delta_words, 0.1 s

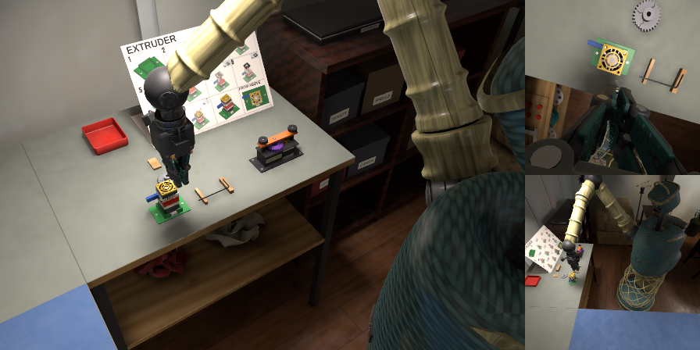R -176 739 783, -1 100 0, 83 0 56, 5. Base. Camera 895, 2 68 73, 100 -2 0

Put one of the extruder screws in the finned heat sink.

R left 6 down 6 away 9 tipnear 1 tipleft 1 close 5 B500500500
